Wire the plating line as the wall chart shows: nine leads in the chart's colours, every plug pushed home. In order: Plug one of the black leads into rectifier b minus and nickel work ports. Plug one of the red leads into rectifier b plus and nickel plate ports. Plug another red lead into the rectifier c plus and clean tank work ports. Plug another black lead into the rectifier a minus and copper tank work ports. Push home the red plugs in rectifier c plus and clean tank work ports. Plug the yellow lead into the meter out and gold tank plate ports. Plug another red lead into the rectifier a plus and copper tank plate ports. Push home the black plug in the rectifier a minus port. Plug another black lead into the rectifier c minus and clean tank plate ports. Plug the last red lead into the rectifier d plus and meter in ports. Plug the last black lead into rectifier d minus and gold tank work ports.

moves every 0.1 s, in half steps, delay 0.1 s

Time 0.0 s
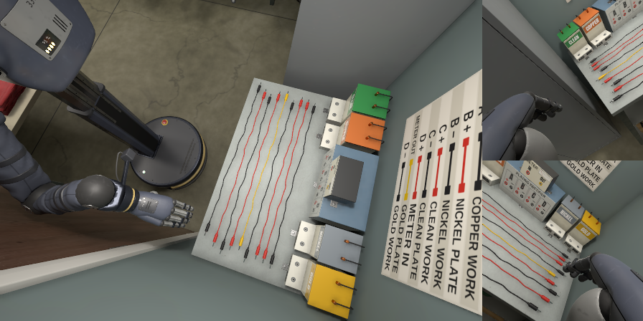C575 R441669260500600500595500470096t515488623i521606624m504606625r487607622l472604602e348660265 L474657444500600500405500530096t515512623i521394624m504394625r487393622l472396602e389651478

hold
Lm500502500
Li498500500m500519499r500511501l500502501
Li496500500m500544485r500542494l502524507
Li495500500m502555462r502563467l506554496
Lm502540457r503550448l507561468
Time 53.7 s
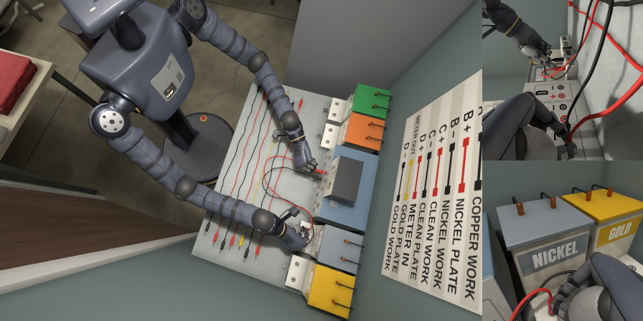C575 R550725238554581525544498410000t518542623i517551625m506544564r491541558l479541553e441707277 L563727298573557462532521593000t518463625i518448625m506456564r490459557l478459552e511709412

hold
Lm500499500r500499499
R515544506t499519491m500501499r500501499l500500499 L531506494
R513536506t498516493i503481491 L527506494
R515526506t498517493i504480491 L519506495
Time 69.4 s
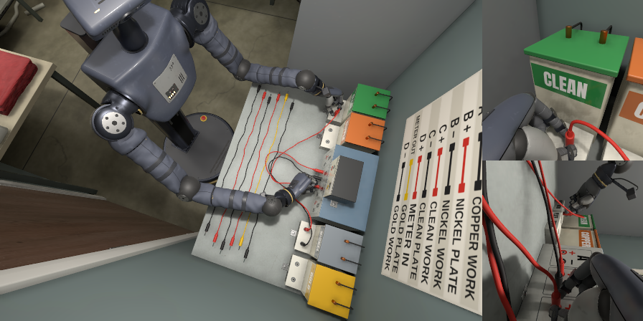C575 R563727282583555490526479594004t516533624i516560625m506545563r490543556l478542551e441707277 L593729363528581449411503455004t517467625i518440626m507455562r490457556l478458551e493723415

R464502513502508501500i499501500 L501460498500500504500t500501499
R468502512499506502500 L501464498i499499500m500501503r500502502l500501502
R481502509499504502500m500500501r500499501l500500501 L501476498499500502500t499500500i498500500m500501506r500501504l500501503
R492502503t499499500m500498504r500498504l501498503 Li497500499m500500507r500502507l501502505
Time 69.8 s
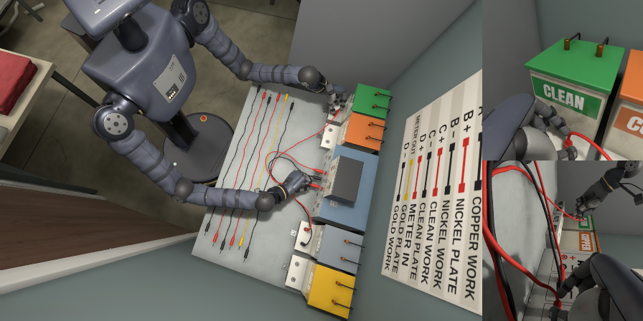C575 R556728284582556486530479593005t516533624i516561625m507545563r490543556l478542551e434711276 L593722362527582449411501455006t517468624i518437626m507456564r490458557l478458552e496721413

Ri500501500m500497505r500499503l500499503 Lt499500500m500500506l500501503
Rm500500505r500499506l501498505 Lt499500500m499500506r500500504l501502504
Rm500500504l500499503 Lm500501503r500500502
Rl500500503 Lm500500502r500500502l501501503
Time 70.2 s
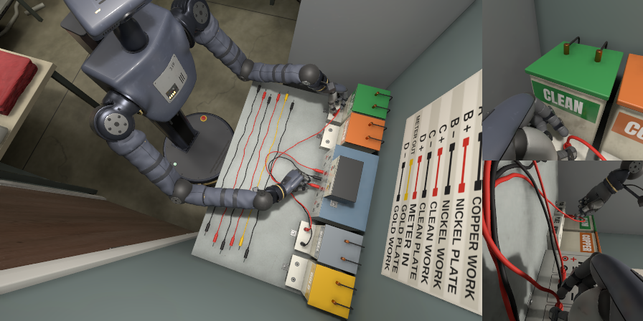C575 R556728284581556485531479593006t516532624i516562625m507543568r490541561l478540556e433712276 L593722362526582449411501455006t516468624i516438625m506457572r490459563l478461557e497721413

Rm500500502r500500502l500500502 Lm500500501
R497496501t499496501i499503501m500500502r500500502 L499498502t499503500i499497500r500500502
R496492500m500500502r500500502l501500501 L495496507r500501501
R490482498m500500502l501500501 L490490518t500503500r500501501
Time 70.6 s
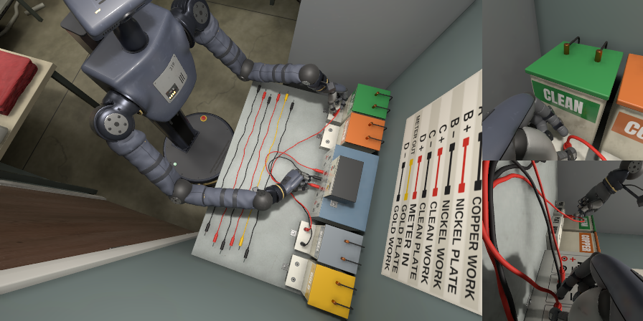C575 R555727284581556486531479593010t515530625i515565626m507543571r490541565l478540558e433712275 L593721363526582449411501455009t515470624i515436625m506457574r490459566l479461559e496721413

R484468497500502500500t500499500m500500502r500499501 L485484530
R476460494500504500500m499500502 L480480535504502500500
R473458488500508500500 L477480533511504500500e503500532
R472464479499514502500m500501501 L476482525517508501500
